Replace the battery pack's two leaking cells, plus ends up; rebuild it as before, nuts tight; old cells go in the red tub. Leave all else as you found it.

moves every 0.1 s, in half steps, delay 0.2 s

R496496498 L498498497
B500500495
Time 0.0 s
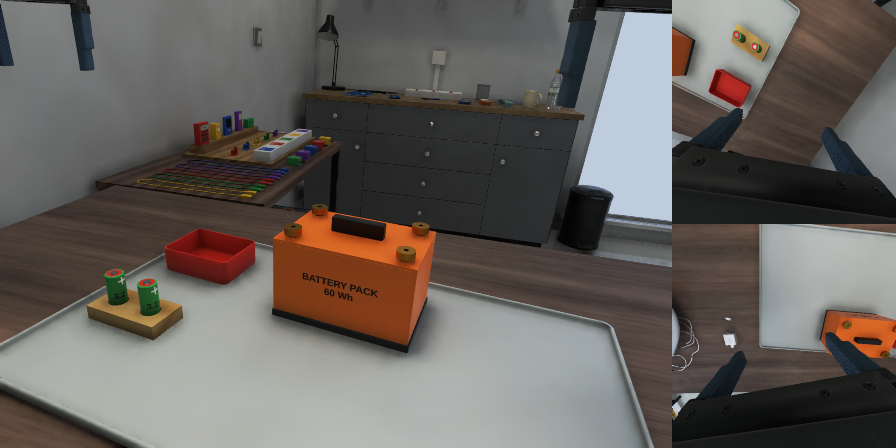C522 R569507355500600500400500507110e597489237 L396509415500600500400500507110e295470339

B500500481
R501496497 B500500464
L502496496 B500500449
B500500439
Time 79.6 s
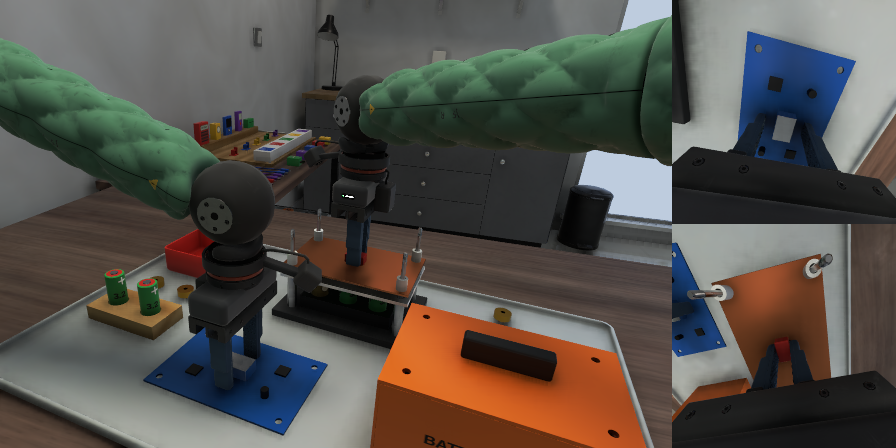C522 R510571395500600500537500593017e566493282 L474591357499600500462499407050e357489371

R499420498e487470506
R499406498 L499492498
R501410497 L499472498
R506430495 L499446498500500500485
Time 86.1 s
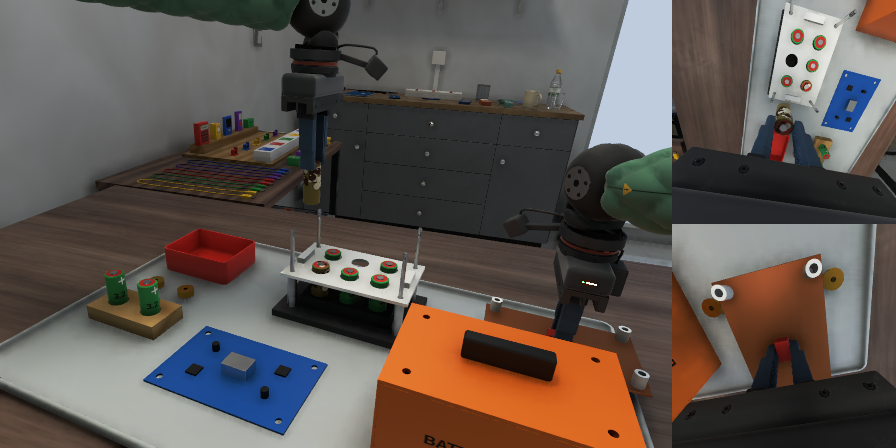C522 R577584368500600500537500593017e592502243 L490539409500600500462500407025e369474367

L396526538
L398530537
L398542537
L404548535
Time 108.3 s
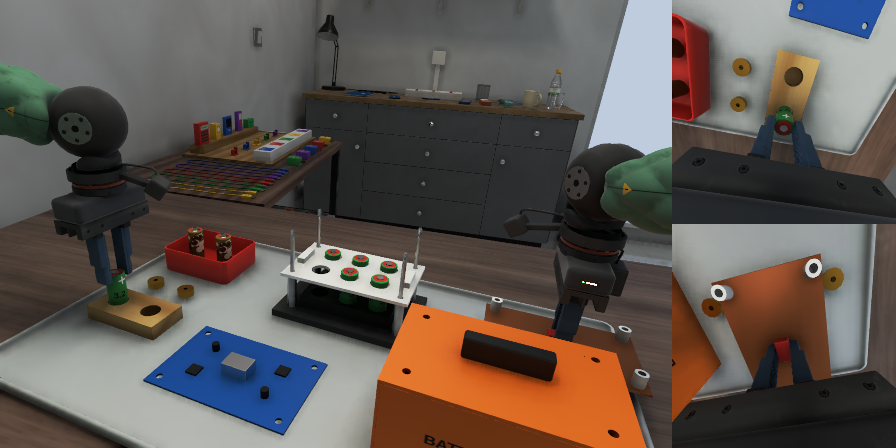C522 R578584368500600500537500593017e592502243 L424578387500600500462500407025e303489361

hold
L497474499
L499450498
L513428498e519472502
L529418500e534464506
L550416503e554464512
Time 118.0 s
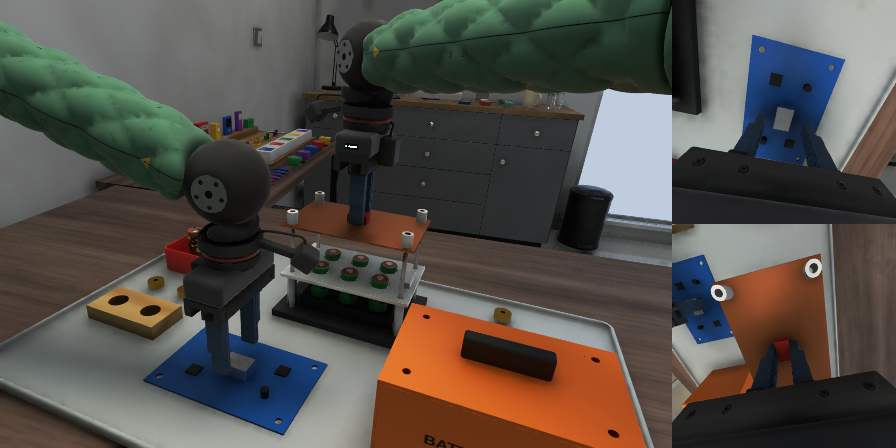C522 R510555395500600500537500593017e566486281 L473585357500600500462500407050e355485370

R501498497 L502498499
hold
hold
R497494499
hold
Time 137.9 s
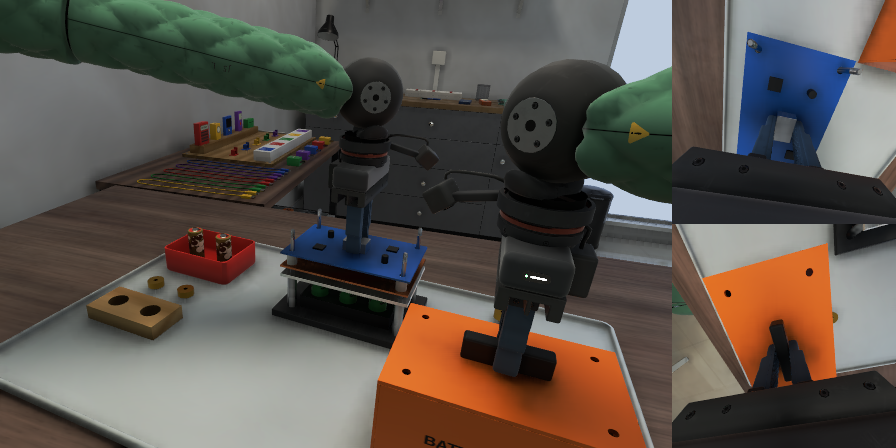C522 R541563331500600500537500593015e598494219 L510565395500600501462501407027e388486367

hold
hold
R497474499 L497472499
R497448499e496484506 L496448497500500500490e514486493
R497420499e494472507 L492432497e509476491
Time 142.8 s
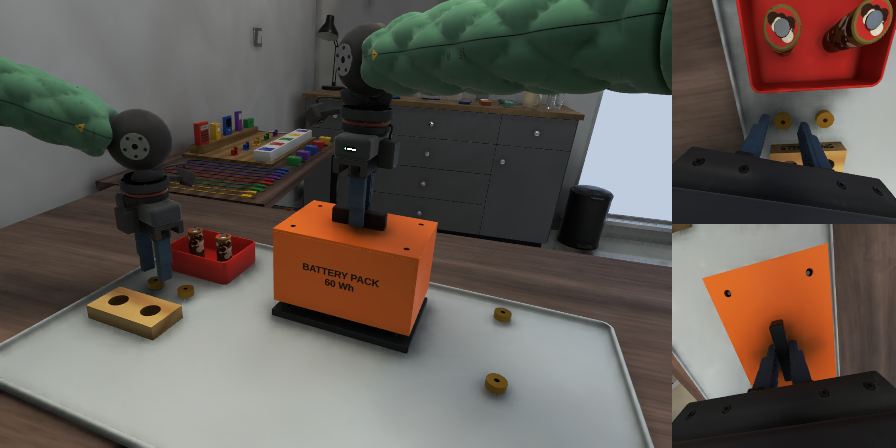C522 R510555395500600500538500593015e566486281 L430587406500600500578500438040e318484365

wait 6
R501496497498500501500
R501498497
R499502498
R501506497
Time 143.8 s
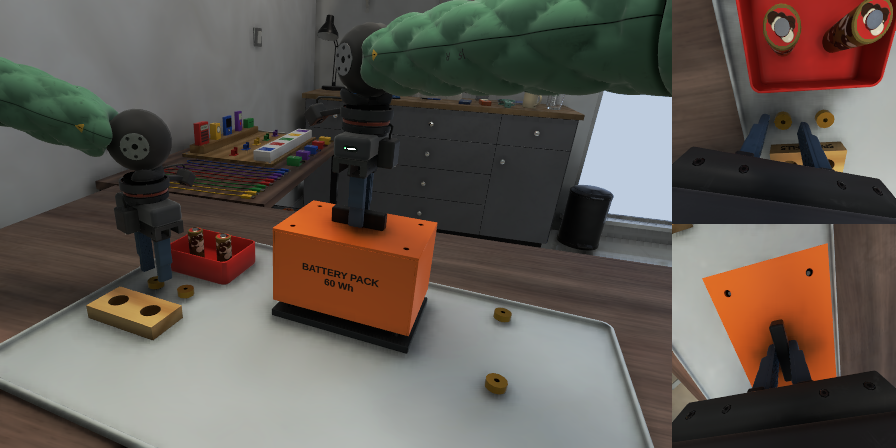C522 R510556395500600499538501593015e566486281 L430587406500600500578500438040e319484365

R500508496
R501506497
R501506497
R501502497
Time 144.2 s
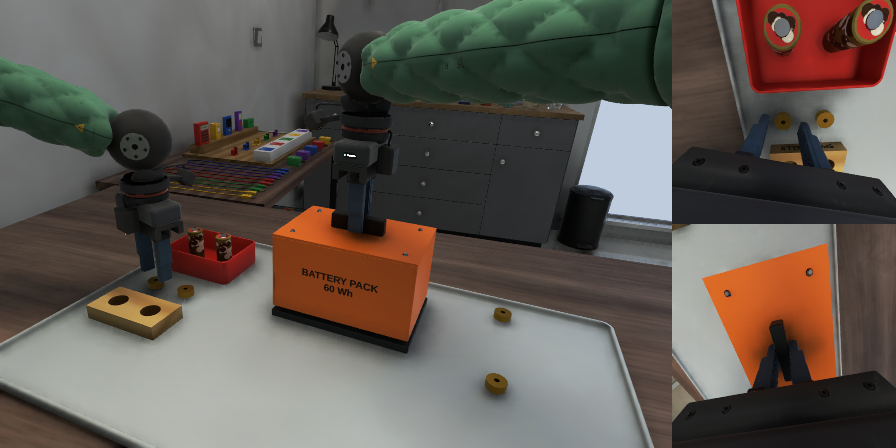C522 R510558395500600499538501593015e566487281 L430587406500600500578500438040e319484365

R501498497500500500529
R501498497
hold
hold
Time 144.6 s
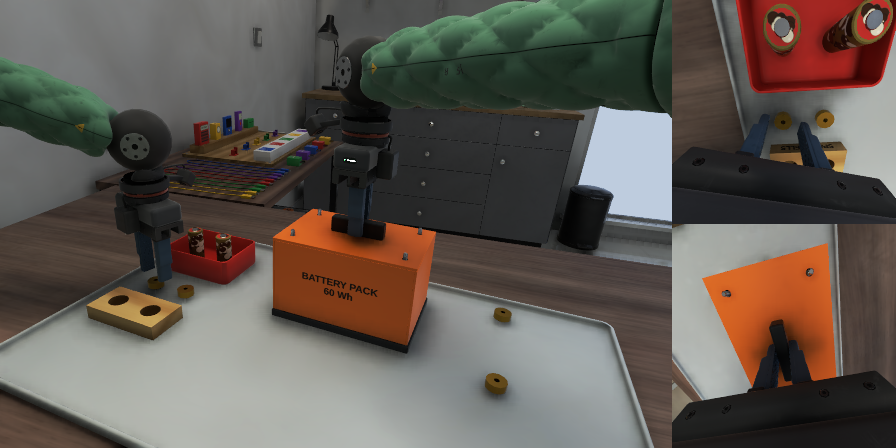C522 R510559395500600499538501593015e566488281 L430587406500600500578500438040e319484365

hold
hold
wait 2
R501472497501500502495
R507450497
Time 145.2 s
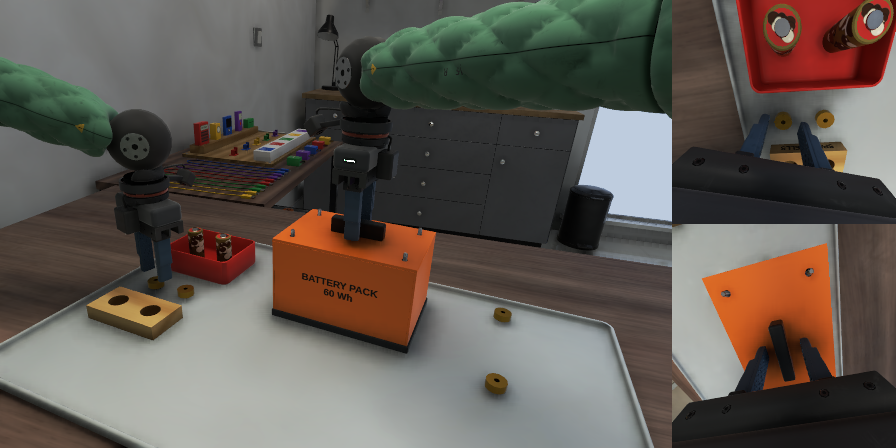C522 R510559395500600499538501593044e566488282 L430587406500600500578500438040e319484365

R527444496
R548456495
R575472495500502500500e511500486
R595492495502504499500e516508483
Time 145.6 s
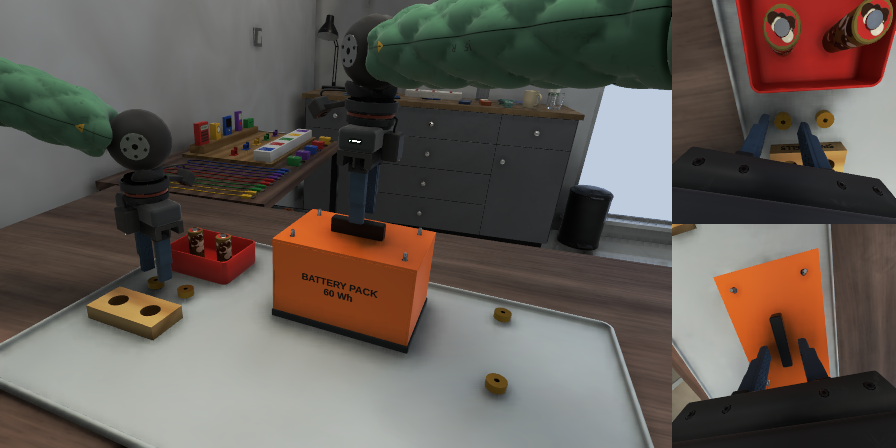C522 R512552395499600499538501593039e567485280 L430587406500600500578500438040e319484365

R607510493e521524483
R611526492500504500500e521530483
R607540491
R602548491500504500500
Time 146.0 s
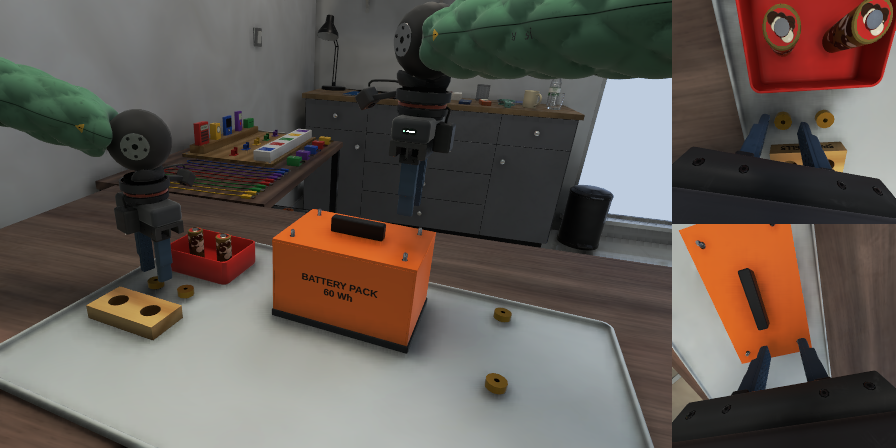C522 R531550394499600500539501592039e572485273 L430587406500600500578500438040e319485365

R594558493
R586564495501504497500
R577574494
R564578496502504499500
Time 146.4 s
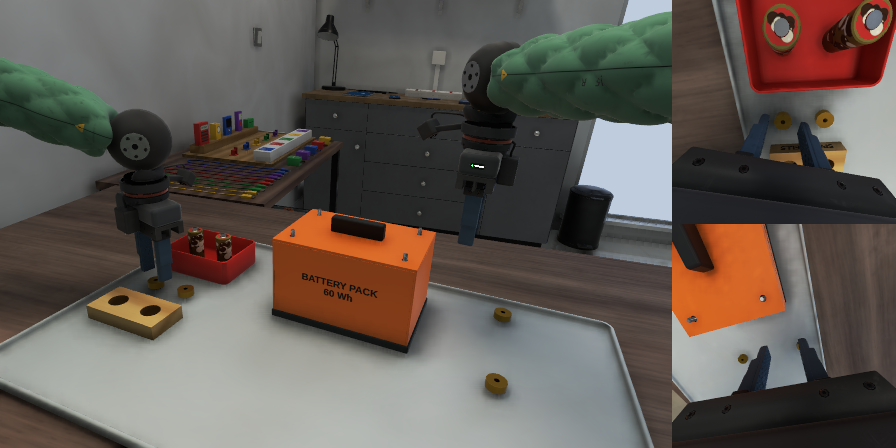C522 R552560393499600499541501591039e577492268 L430587406500600500578500438040e319485365

R548576495
R530568497e492540520
R514556498
R505540497
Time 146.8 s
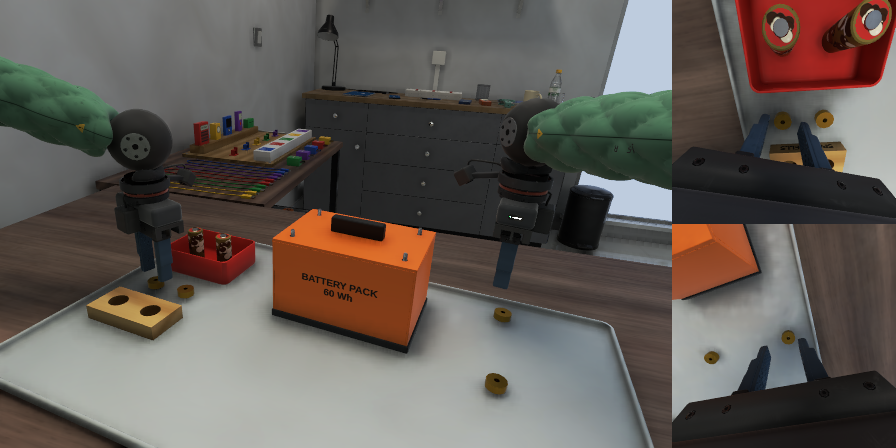C522 R567577392499600500544501590039e580501267 L430587406500600500578500438040e319485365

R501522497500502500500
hold
hold
R499496498
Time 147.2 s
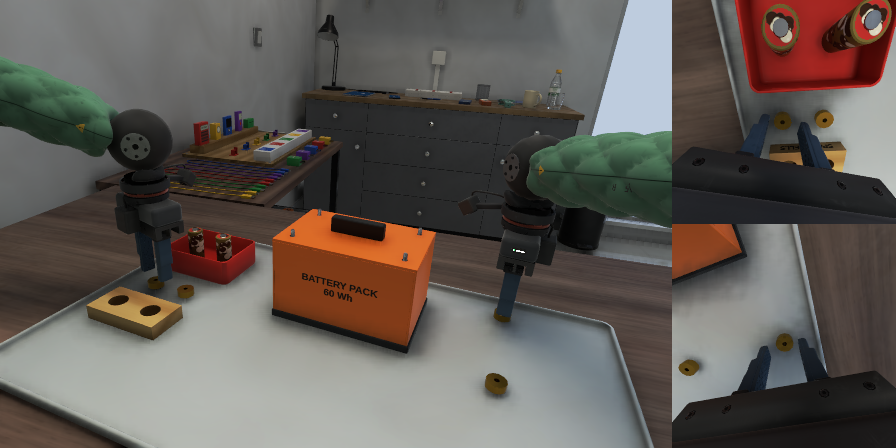C522 R569587392499600500544501590039e580505267 L430587406500600500578500438040e319485365

hold
hold
R497496499
hold
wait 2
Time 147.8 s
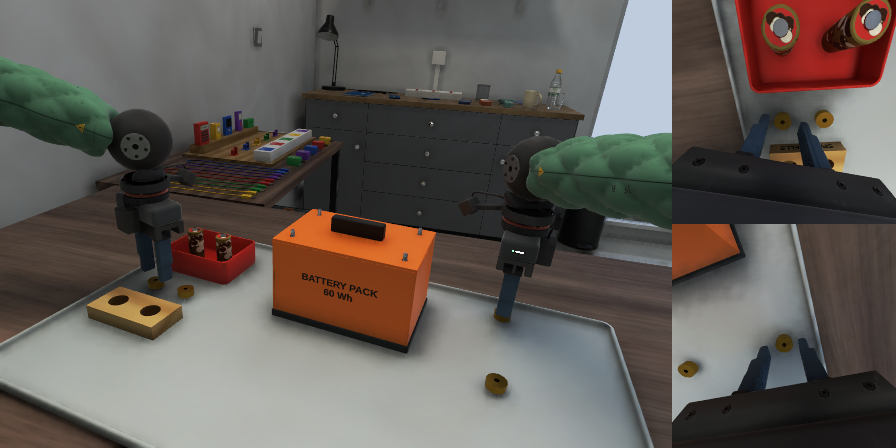C522 R569587392499600500545501590039e580505267 L430587406500600500578500438040e319485365

R499498498 L496500497
R499502498501500497500 L494504496
R499506498 L494506496
R499506498 L497508499
R499508498 L499508498
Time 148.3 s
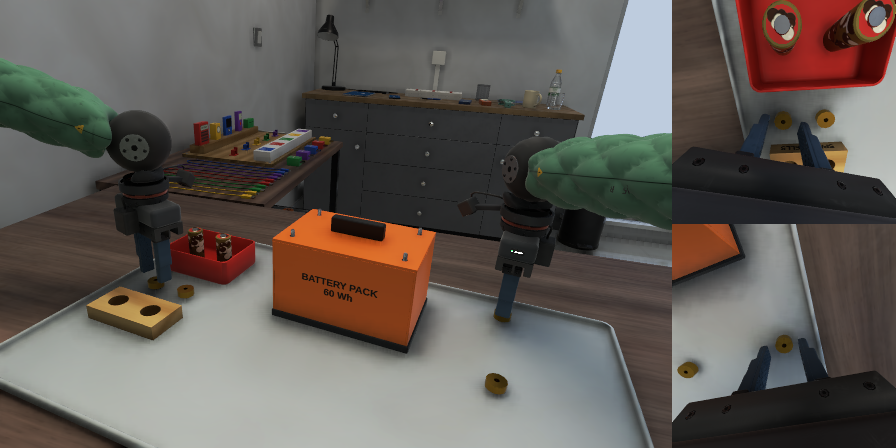C522 R569587392500600500545500590039e579505268 L430587406500600500578500438040e318485365

R499508498 L499510498
R499508498 L499508498
R499508498 L499508498
R498508496 L499508498
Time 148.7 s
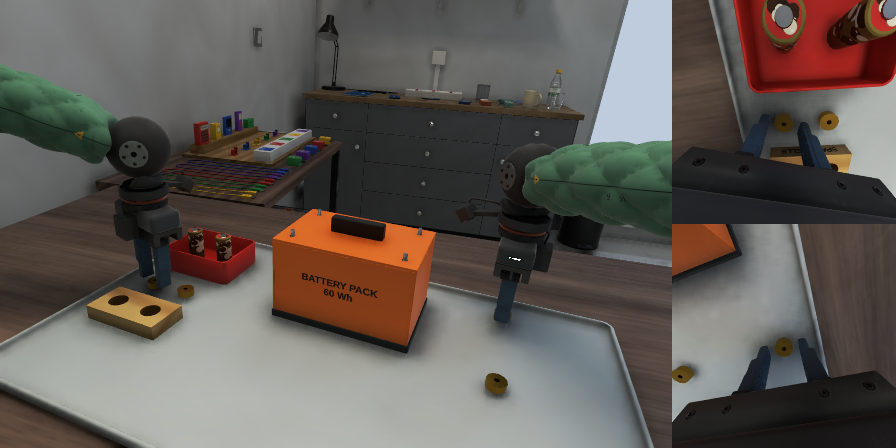C522 R569590392500600500545500590039e579506268 L430590406500600500578500438040e318486365

R498504496
L499500498
R499496498500500500474 L499496498500500500474
hold
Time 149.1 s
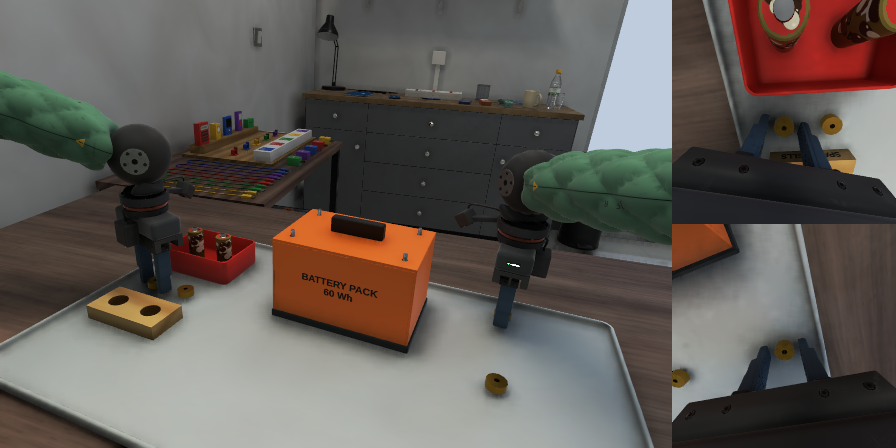C522 R569592392500600500545500590039e579507268 L430592406500600500578500438040e319487366

hold
hold
hold
hold
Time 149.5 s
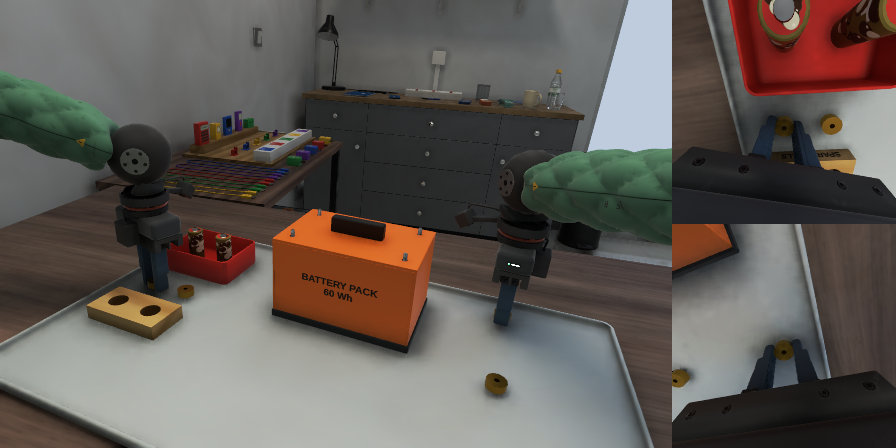C522 R569592392500600500545500590025e579507268 L430592406500600500578500438023e319487366

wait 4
L497498499
hold
hold
L497498499
hold
L497496499
R497478499 L501480497500498500500
R497452499 L505458496500494500500
R491424500500494500500 L521438492500482500500
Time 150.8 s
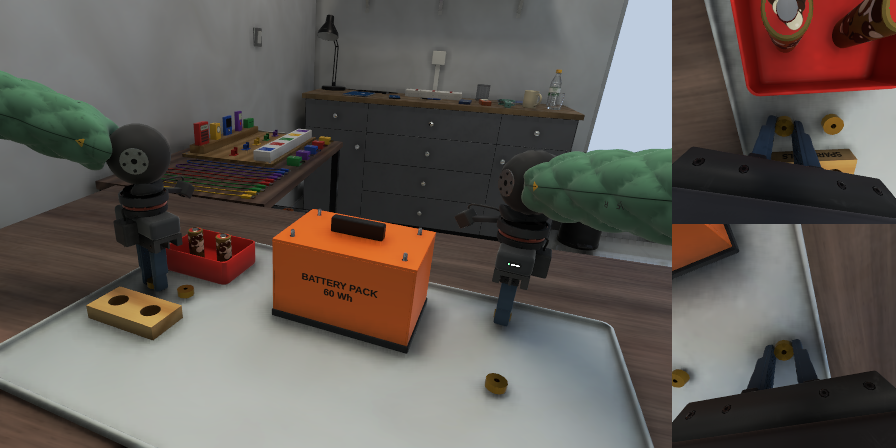C522 R569591392500600500545500590024e579507268 L429592406500600500578500438023e318487366

R480404500500488500500 L536426487500468500500e541466503
R461396505500474500500 L555422485501452502500
R442400508500460500500 L568422481501438502500
R427410510499450498500e470464534 L578430478500426500500
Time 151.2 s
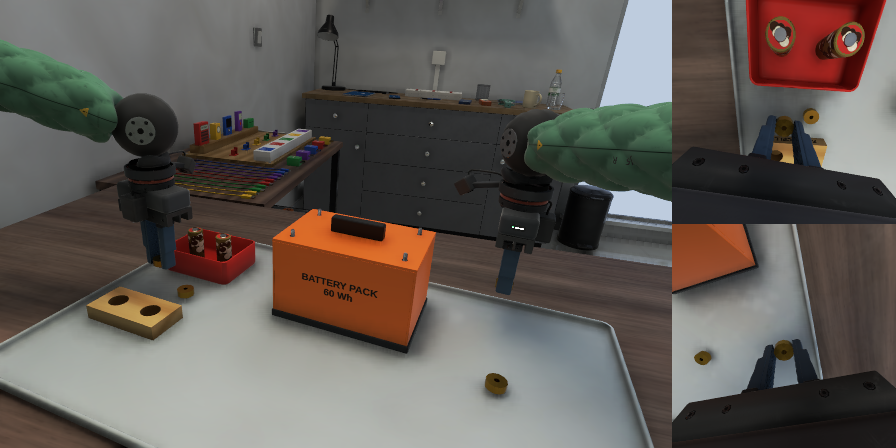C522 R566576393500600500539500592024e580501267 L435579405500600500588500452023e320481365

R419422512500446500500 L578438478500422500500
R414432514500440500500 L583440478500418500500e589464502
R415444512498438501500 L588442476502414499500e597462498
R425466509498444501500 L590448475502414499500e598466496
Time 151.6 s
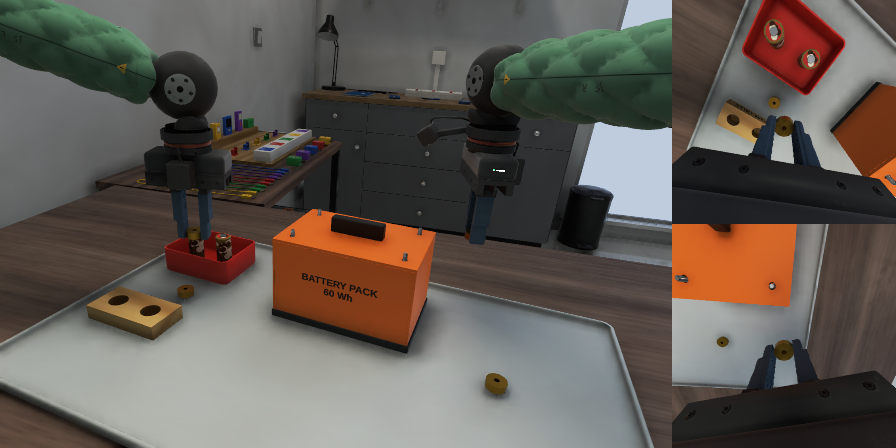C522 R553560395501600500508500600024e576492270 L449566401499600500600501496023e333471365

R434484509500448500500 L592454474501414497500e600470492
R456504505500462500500 L585464478499418498500e598476491
R472516502500474500500 L578472478500422500500
R487516500500486500500 L568482481500430500500
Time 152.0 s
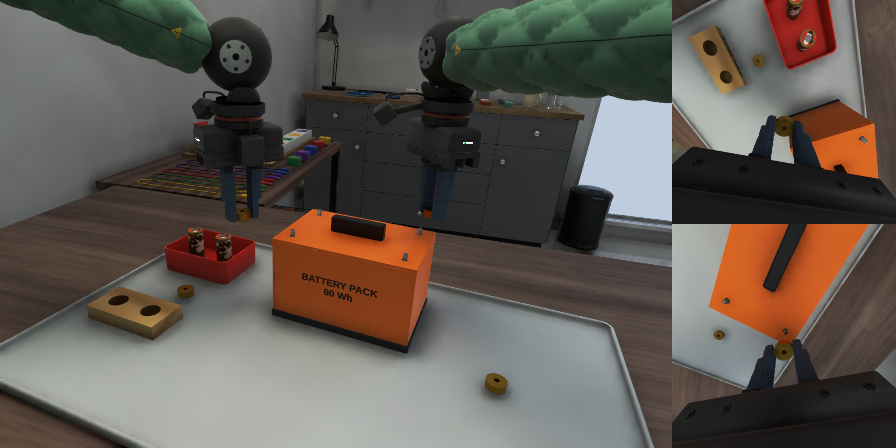C522 R536552398500600500463500593024e571489275 L471555396500600500579500562023e351461362

L558492483502442499500
L539506488502462499500
L521514492499476498500
L505514497499488498500
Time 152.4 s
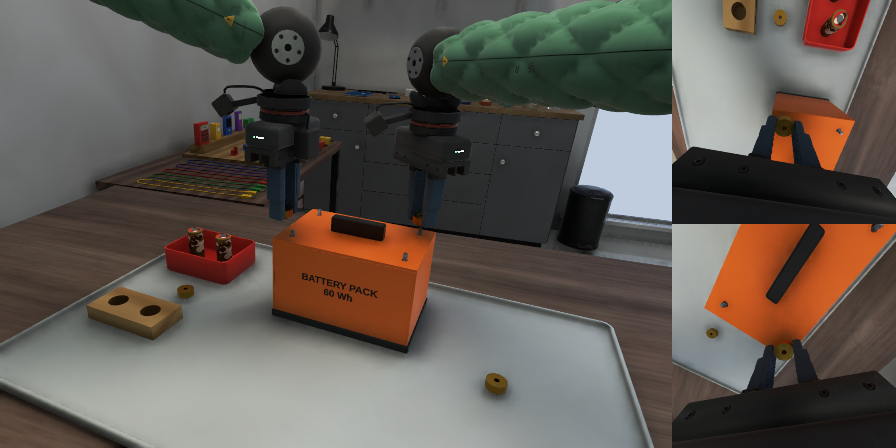C522 R534555398500600500455500589024e570491277 L485553392500600501542500591023e367455359

hold
hold
L498496496500500500500
hold
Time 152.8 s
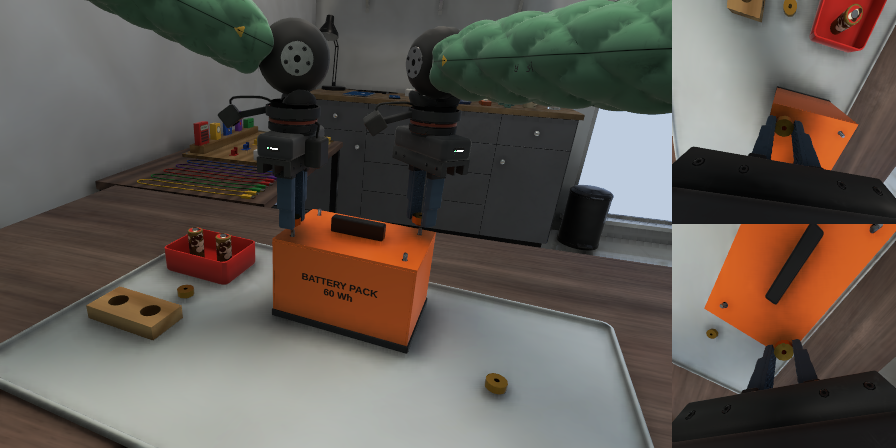C522 R533555398500600500455500589024e570491277 L487556392500600500535500594023e371456359

R499496498 L499496498
R499498498 L502498499
R499502498 L502502499
R499506498 L499506498
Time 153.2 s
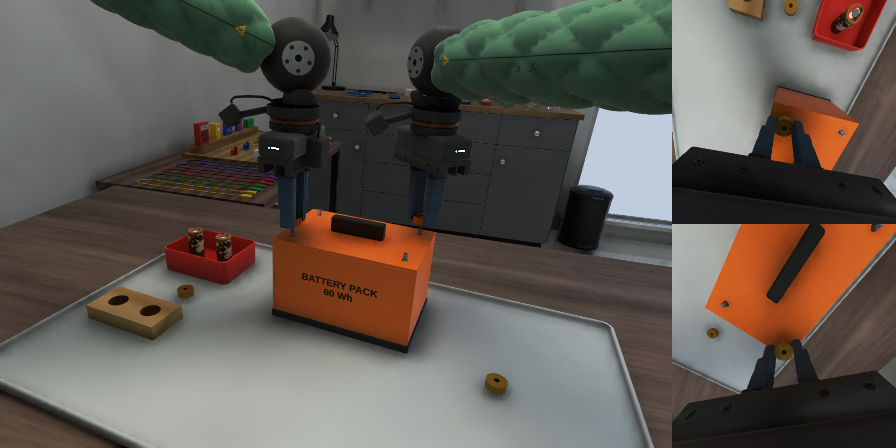C522 R534555398500600500455500589024e571491276 L487555392500600500535500594023e371456359

R497508499 L497508499
R497508499 L497508499
R497510499 L497510499
hold
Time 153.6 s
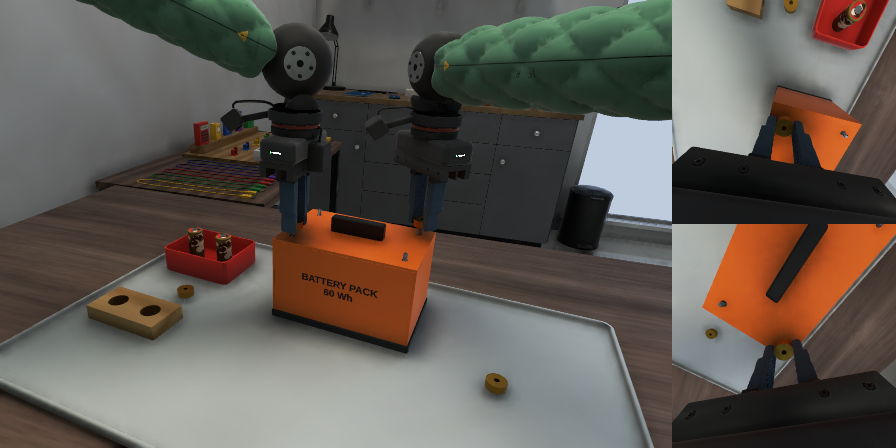C522 R534557398500600500455500589024e571491276 L487557392500600500535500594023e372456359

R498498501500500500500 L498500501500500500500
R497498499
L497500499
hold
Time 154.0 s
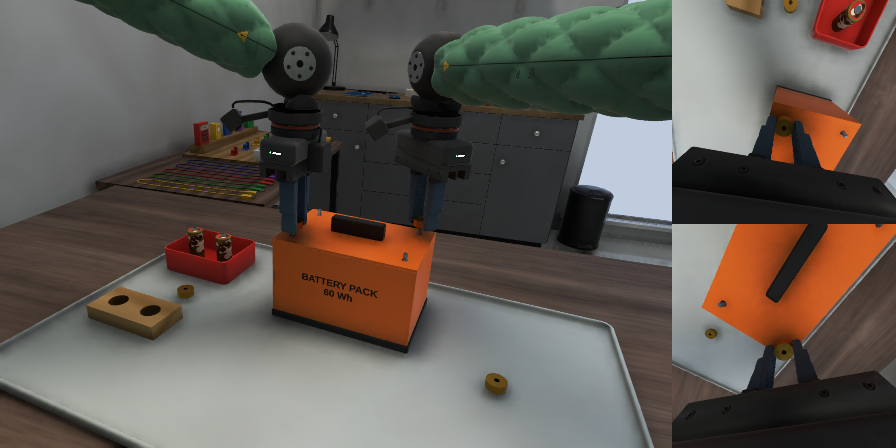C522 R534557398500600500455500589024e571492277 L487557392500600500535500594023e372457359

hold
hold
hold
L495500498498500501500
L496500500
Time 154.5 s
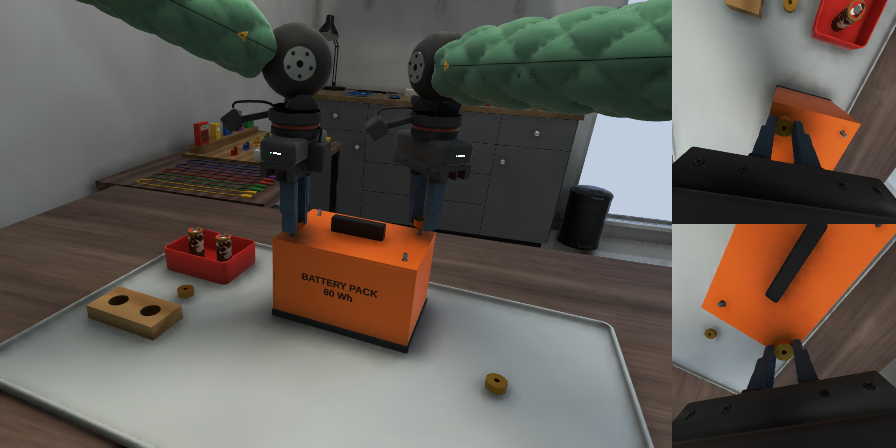C522 R534557398500600500455500589024e571492276 L487557392500600501535499594023e372456359

L496502500498500501500
L497500499
L496498497
hold
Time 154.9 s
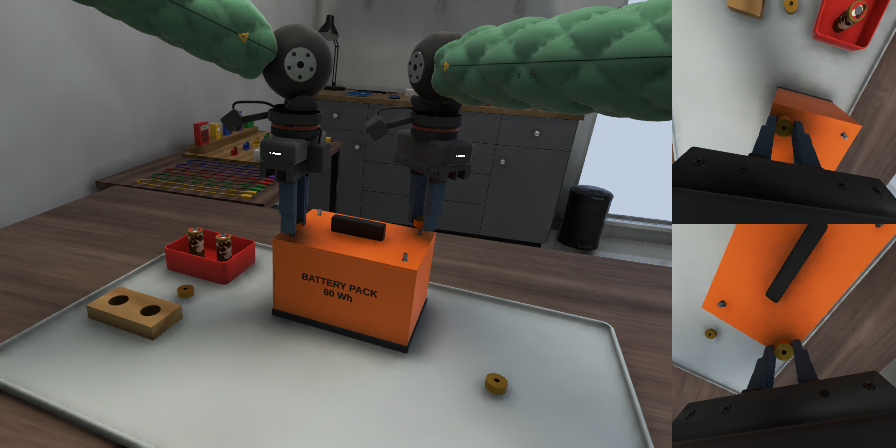C522 R534557398500600500455500589024e571492276 L487557392499600499535501594023e372457360

hold
L498496496
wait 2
L501496497
hold
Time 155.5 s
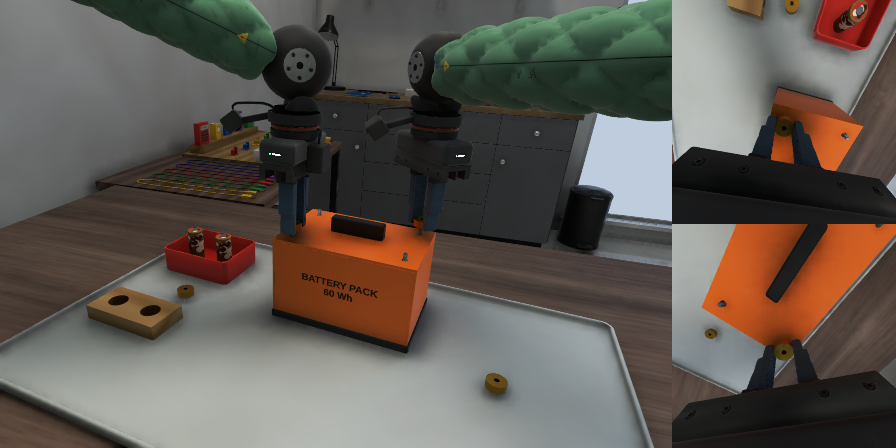C522 R534557398500600500455500589024e571492276 L487557391499600500534501594023e372457360

hold
L502496499
hold
L500496500
R497498499
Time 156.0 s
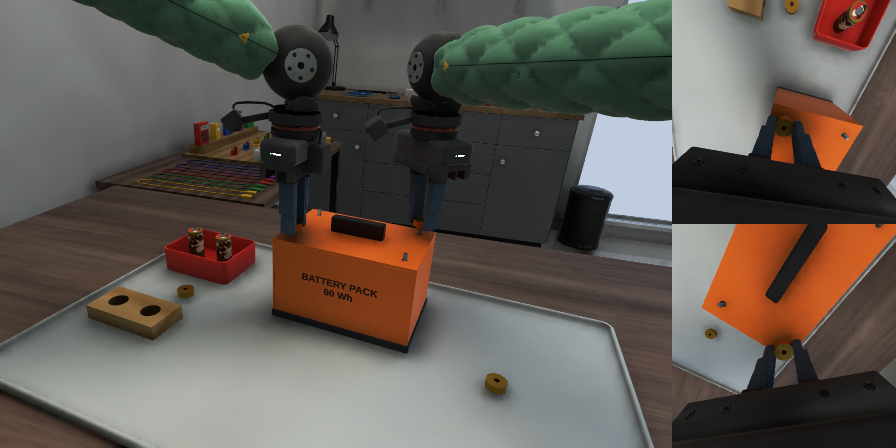C522 R534557398501600500455500589024e571492276 L487557391499600500534501594023e372457359

L499496498
R497498499500500500500
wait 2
R497500499 L499500498
R497504499500500500500 L499504498
R497508499 L499506498
R499506498 L499506498
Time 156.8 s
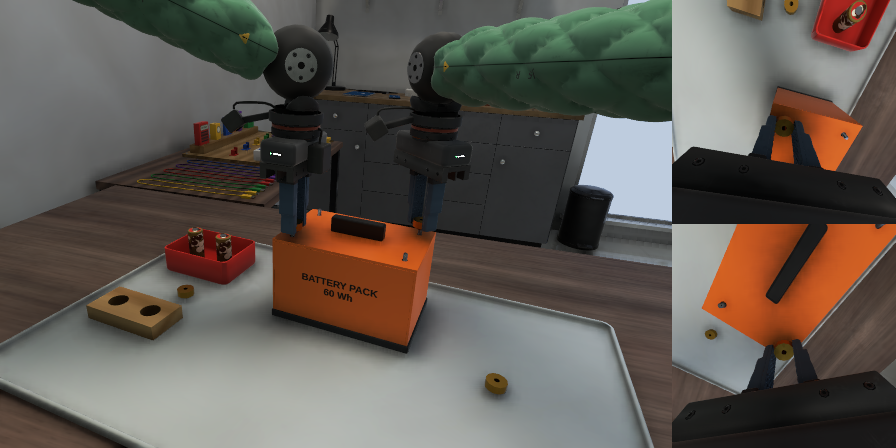C522 R534557398500600500455500589024e571492276 L487557392499600499535501594023e372457360

R499500498500500500500
L499500498
hold
hold
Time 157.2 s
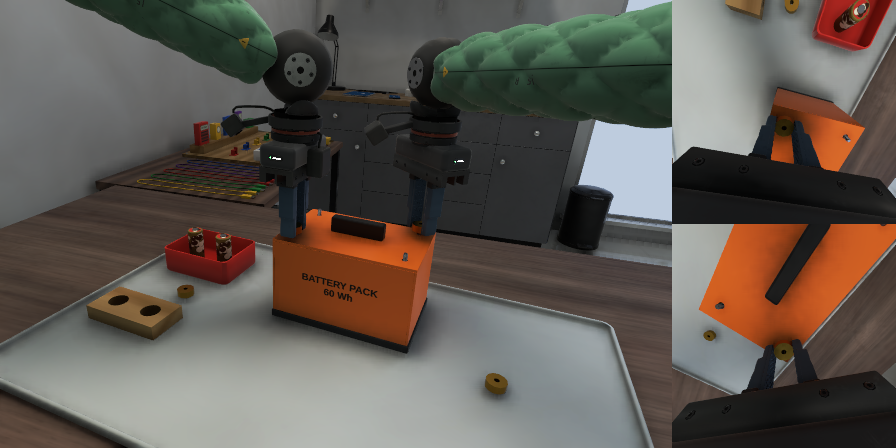C522 R534558398500600500455500589024e571493277 L487559392499600499535501594023e373458360

R497500499500524500500 L499500498500546500500
R497500499500546500500 L499500498499592498500
R497500499500558500500 L499500498499614498500
R497500499500562500500 L499500498499614498500e498554523
R499500498500580500500 L499500498497614499500
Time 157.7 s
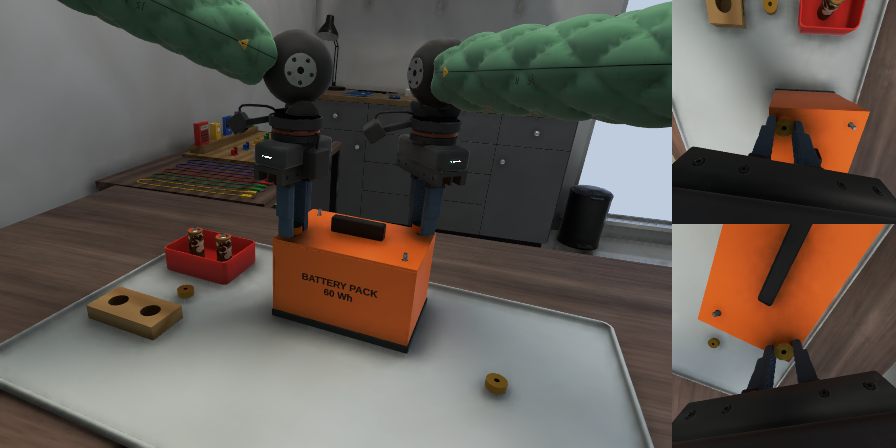C522 R534558398500600500470500595024e571492277 L487559392499600500562501578023e371461362

R499500498500600500500e487496515 L500500500497614499500
R498500501500612500500 L500500500497616499500
R498500501499614498500 L500500500499614498500e503548516
R498500501499616498500 L502500499499614498500
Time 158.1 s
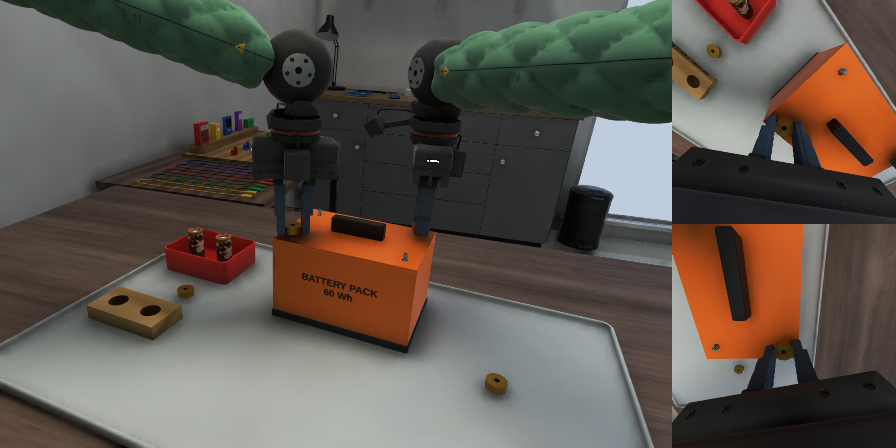C522 R534558398499600500527500596024e571490276 L487559391499600500600501507023e368468365

R498500501500618500500e485496516 L502500499499618498500
R498500501500614500500 L502500499497616499500
R498500501500614500500 L502500499497616499500e503544512
R498500501500616500500 L502500499496614497500
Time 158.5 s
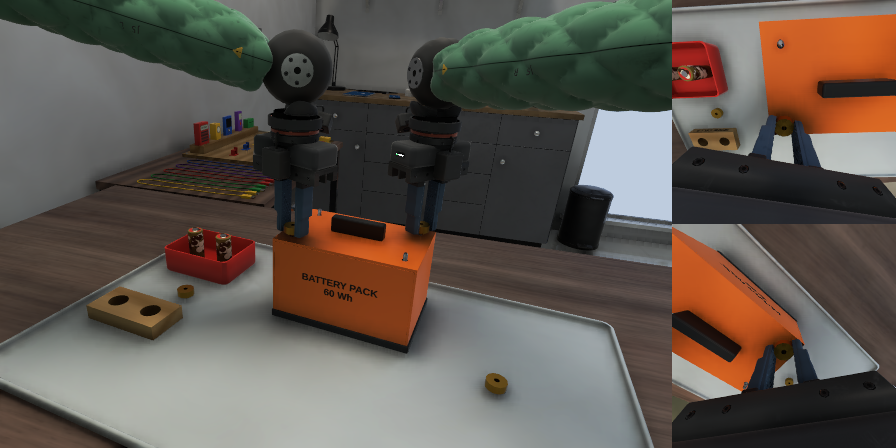C522 R534558398500600500590501545024e570487277 L487559392499600500572501431023e366475367

R498500501500616500500e484492517 L502502499498614496500
R498500501500614500500 L501500497498614496500
R498500501499616498500 L501500497497616499500e508536507
R500500500499614498500 L503500496497614499500
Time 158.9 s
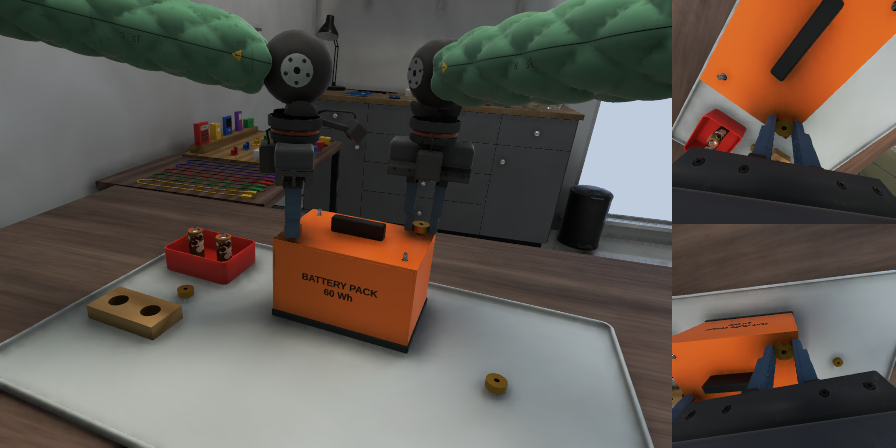C522 R534559398499600499593501464024e568484277 L487559392499600500498500400023e364481369

R500500500501616497500e482490518 L503500496497616499500
R500500500501614497500 L503500496497614499500
R500500500499614498500 L501502497497608499510e510534506
R500500500500616500500 L501502497497572499500
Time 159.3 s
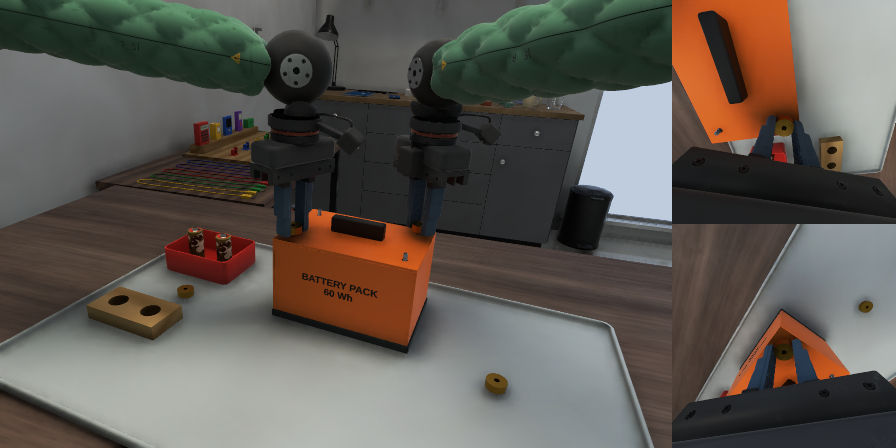C522 R534559398499600499535500406024e567479277 L487559392499600500424499435023e363486370

R500500500500608500510e478488519 L500502496497524499500
R500500500499572498509 L499500498497462499500
R500500500501522497500 L497496499500414500500e510494498
R499500498502462499500 L497496499500392500500
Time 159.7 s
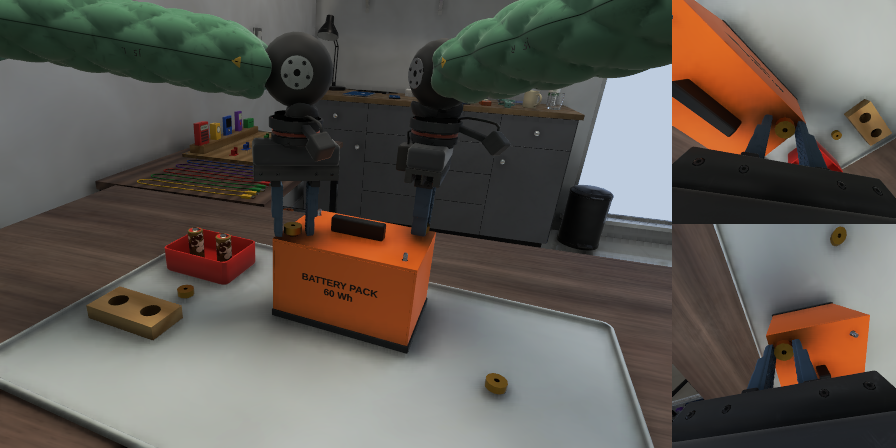C522 R534559398499600499456499410024e565474277 L487559391499600500402499480033e363489371

R498494496500414500500 L498494496500388500500
R498496496500390500500 L498494496501386502500e516492497
R497494499502386499500 L497496499501386502500
R496496497500388500500 L497496499502386499500e518486496
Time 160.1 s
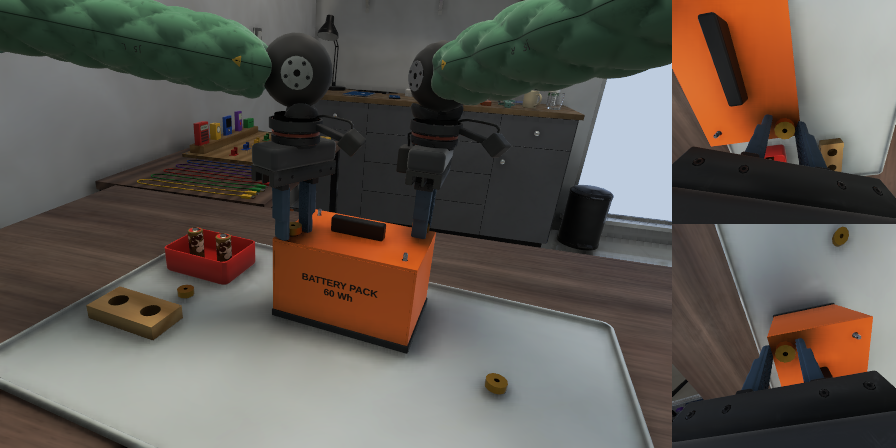C522 R534559398499600500465500406033e565475277 L487559392500600499431499427033e363485370

R496498497500388500500 L497498499502388499500
R497496499500388500500 L497494499500388500500
R499496498500386500500e496532515 L496498497500386500500e520488495
R497496499501384502500 L499496498501384502500
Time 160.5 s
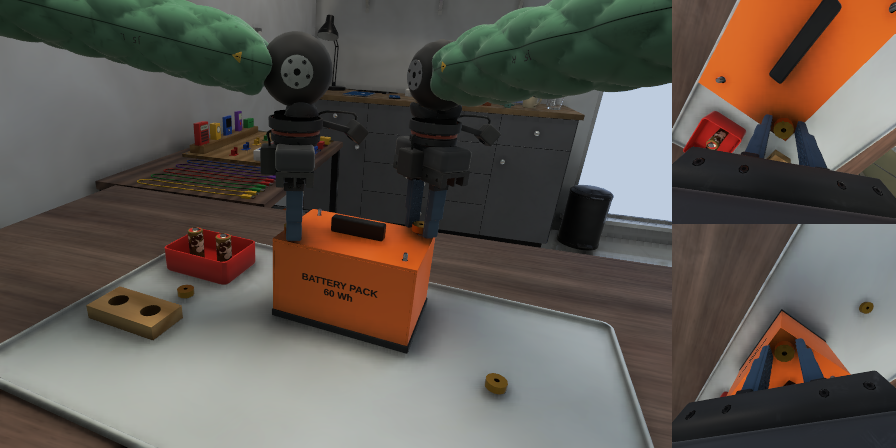C522 R534559398500600499554500416033e567481277 L487559392500600500518500402033e364480369

R497496499503386501500 L497496499501388502500
R497498499502388499500e494530516 L497496499500388500500e522486494
R497498499500386500500 L497496499502386499500
R497494499500386500500 L497496499501386502500
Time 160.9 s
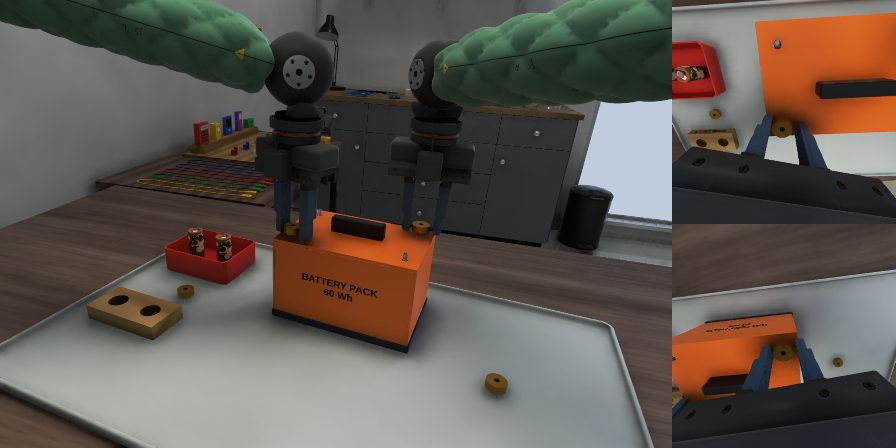C522 R534559398499600500599501484033e569485277 L487559391499600499585500447033e366474367

R497496499500386500500e494530516 L497496499501386502500
R496498497500388500500 L499498498500388500500
R497496499500388500500 L497496499502388499500e528478489
R497496499501386502500 L496496497501386502500
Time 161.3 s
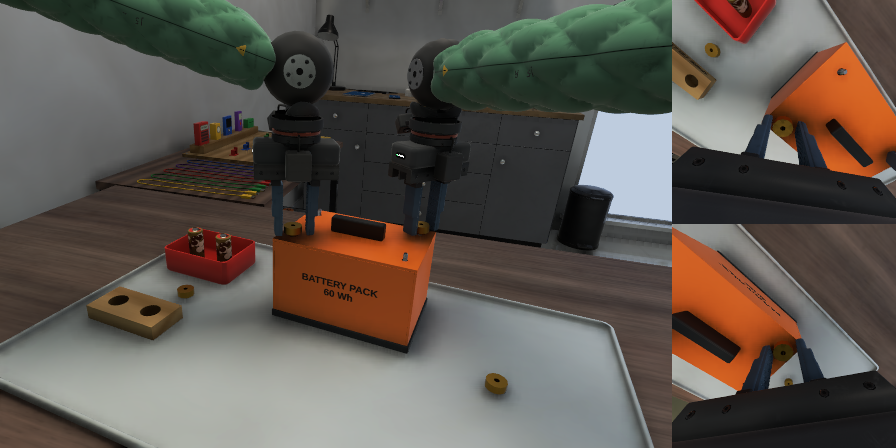C522 R534559398500600499578501563033e570488277 L487559392499600499596501528033e368467365

R497496499501386502500e492520515 L496494497500392500481
R498498496500386500500 L497498499500430500500
R497496499502392499481 L497496499500478500500
R497498499500430500500 L497498499500540500500
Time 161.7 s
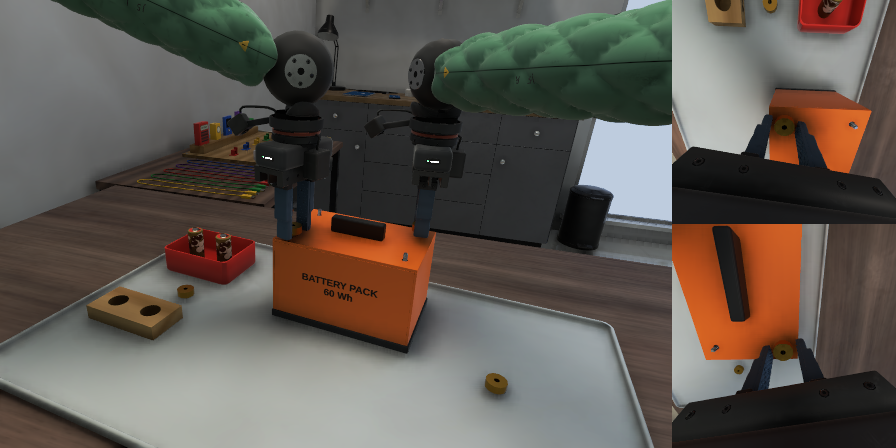C522 R534559398499600500507501600033e571491277 L487559391499600499546501589033e371460361

R497496499500478500500 L497498499500588500500
R496496500500538500500 L497498499499610498500
R497496499500588500500 L497498499499614498500e499552521
R497496499499610498500e485496516 L498498501499614498500
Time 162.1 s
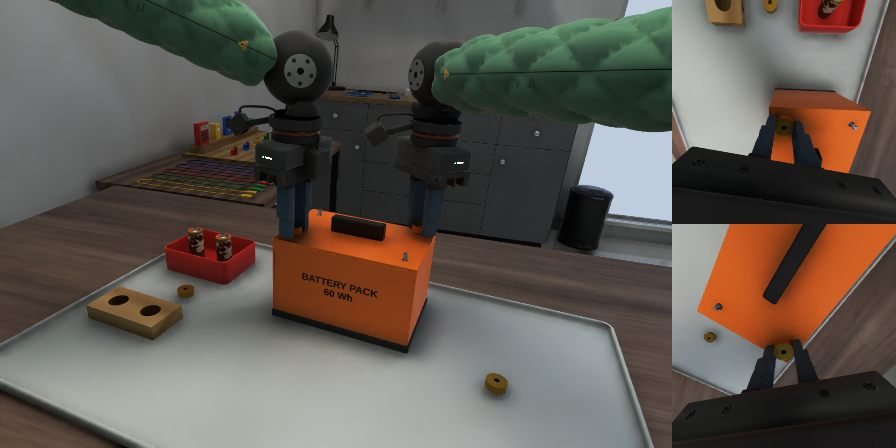C522 R534559398499600500458500591025e571493277 L487559391499600500562501578023e370462362

R497496499499614498500 L500498500499614498500
R496496500500614500500 L500498500499616498500
R496496500500614500500e485494516 L500498500499616498500
R496496502500612500500 L501498502499614498500
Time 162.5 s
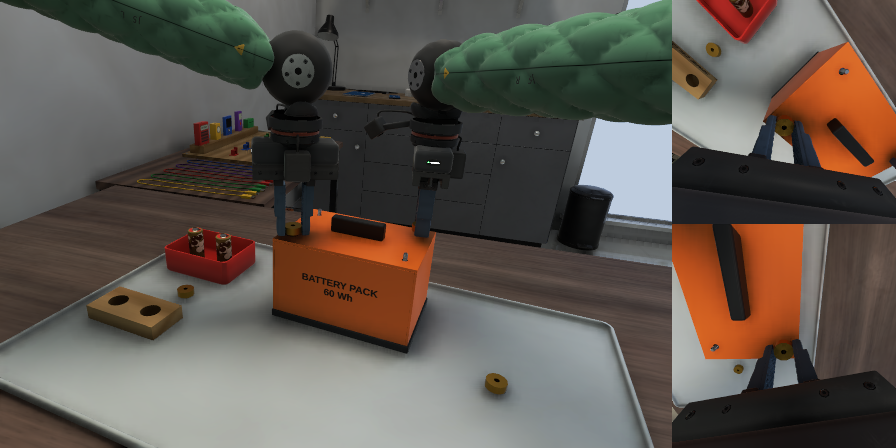C522 R534559398500600500527500596025e571491277 L487559391499600499600501508023e367469365

R496496502500614500500 L503500501499616498500e508542512
R496496502500616500500 L502500499499616498500
R498496501500616500500e483492519 L502500499499616498500
R498496501500612500500 L502500499499614498500
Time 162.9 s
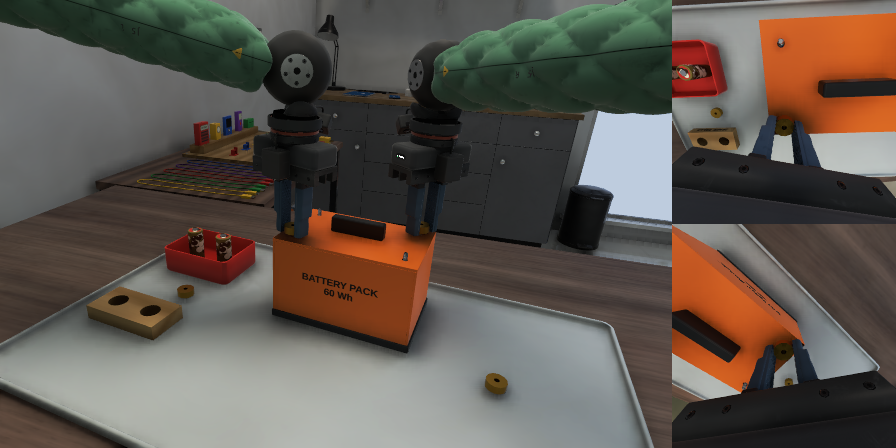C522 R534559398500600500589500545024e570488277 L487559391499600500573501431023e365476368

R499496503500614500500 L504500498498616496500
R499496503500614500500 L504500498496614497500e509540509
R499496503501614497500 L504500498497614499500
R501496502501616497500e480486518 L503500496499618498500
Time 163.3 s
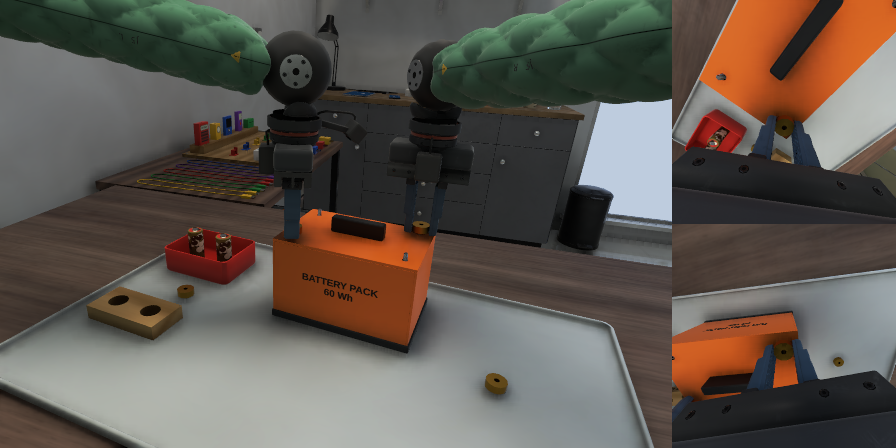C522 R534559398499600499593500463025e569484277 L486559392499600500497500400023e364481369

R501496502499614498500 L503498496497616499500
R500496500499616498500 L503500496497616499500
R500496500499614498500 L502500495497608499510e507532506
R502496499499614498500 L502498495497574499500
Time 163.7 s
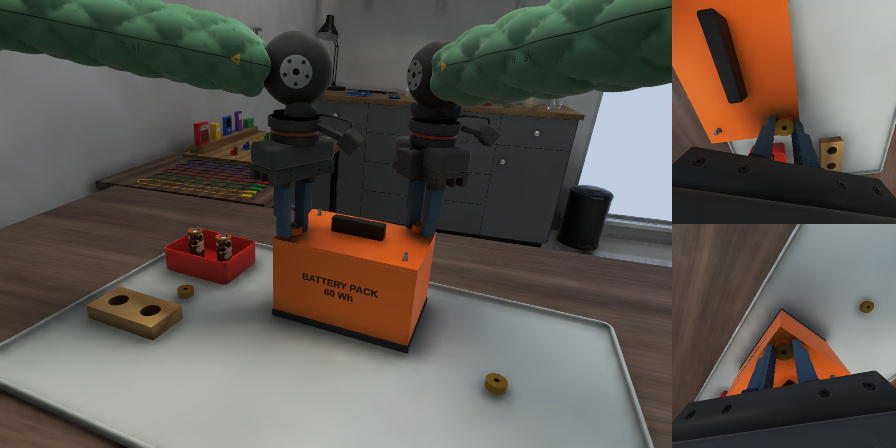C522 R533559398499600499535500406025e567480277 L487559392499600500424499435023e363486370

R502496499499606498510e476486520 L502498495497532499500
R502496499499570498508
R501496497499530498500
hold
